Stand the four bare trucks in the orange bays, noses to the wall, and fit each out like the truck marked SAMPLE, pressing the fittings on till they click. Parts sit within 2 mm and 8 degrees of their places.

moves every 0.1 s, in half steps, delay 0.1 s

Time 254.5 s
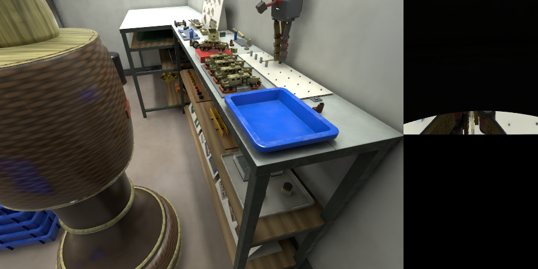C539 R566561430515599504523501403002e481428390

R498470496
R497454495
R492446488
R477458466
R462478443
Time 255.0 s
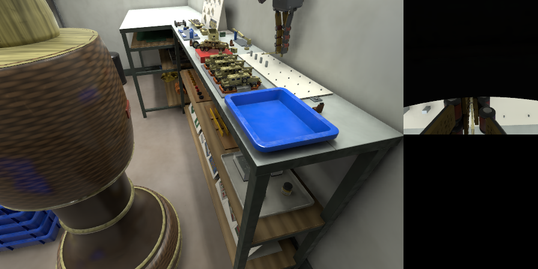C539 R566553429515599504523501403002e478422388

R451492426
R447496421
R445498417
R446498419
R446498419
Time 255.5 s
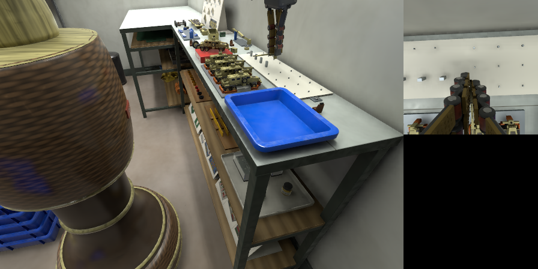C539 R554551410515599505523501403002e470411378

R444498420
R447496421
R450498426
R463506445
R477510465
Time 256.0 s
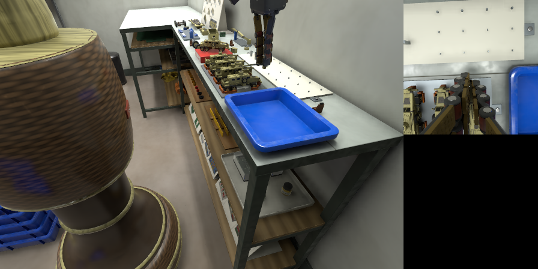C539 R538551387515599505523501403002e461403366

R490506485
hold
hold
hold
R498504496
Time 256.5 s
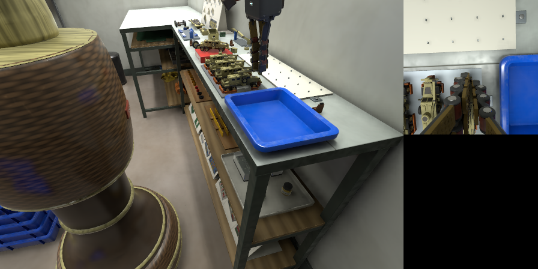C539 R537552384515599504523501403002e461403366

R498512496
R499512498
R500504500
R499500498
R498500496
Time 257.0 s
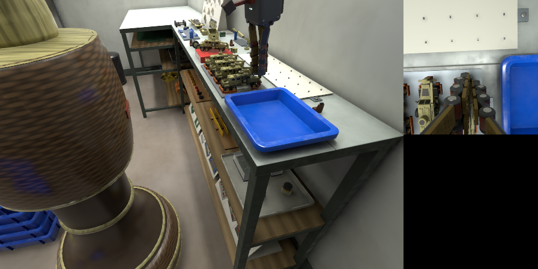C539 R537555384515599504523501403002e463405366

R499500498
hold
hold
hold
hold
R496500497
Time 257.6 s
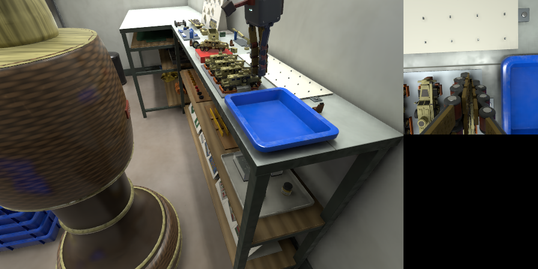C539 R537556384515599504523501403002e463405366

R496504497
R496506497
R496508497498500501500
hold
hold
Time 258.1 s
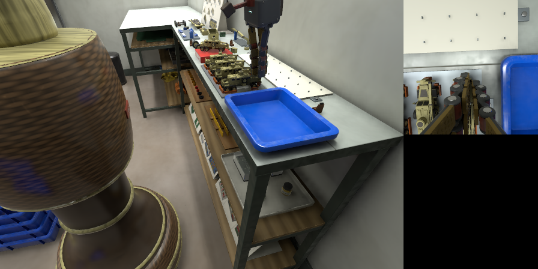C539 R537556384515599504523500403002e463406366

hold
R497502499500500500500
R496498497500500500510
R498496496500500500507
hold
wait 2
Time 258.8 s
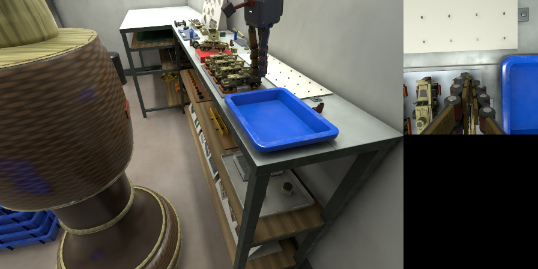C539 R537556384515599503523500403003e463406366

R497498499
hold
hold
R499496498
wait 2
R499486498
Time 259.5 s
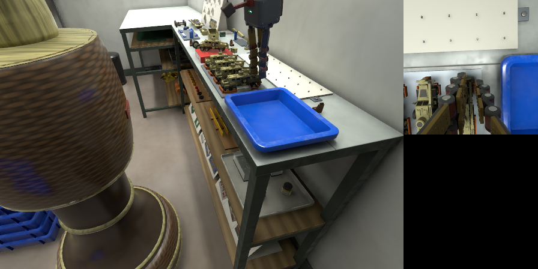C539 R537556384515599503523500403013e463406366

R497472499
R496452500
R490438502498500501540
R474426515498500505540
R458424524499500507540
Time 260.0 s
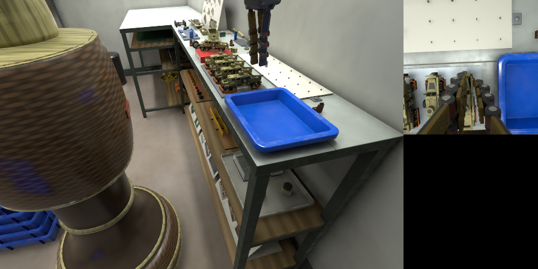C539 R535546384514599503523499403013e458400366

R445430533498500510540
R435440540497500512540
R434446542498500514540
R438452538499500512534
R449464528500500509500
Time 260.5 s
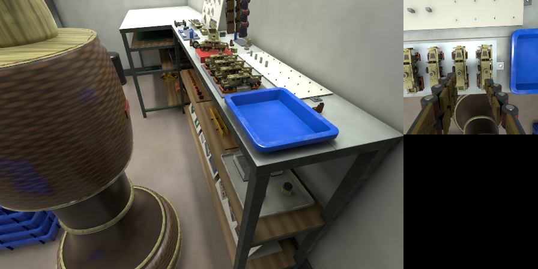C539 R520529395505600501523499403049e444390367

R465474519500500509500
R482486509
hold
hold
hold
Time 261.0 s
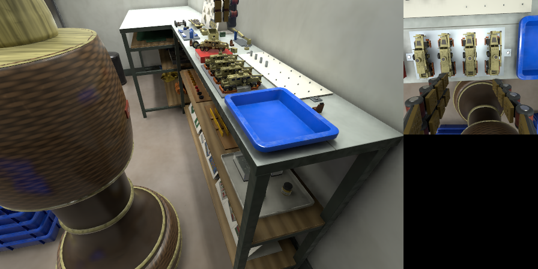C539 R513525399501600500523500403069e439387368

hold
hold
hold
hold
hold
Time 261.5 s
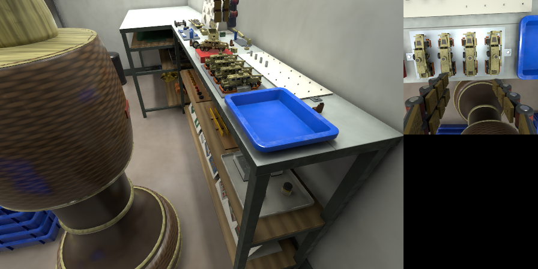C539 R513525399501600500523500403069e439387368

hold
hold
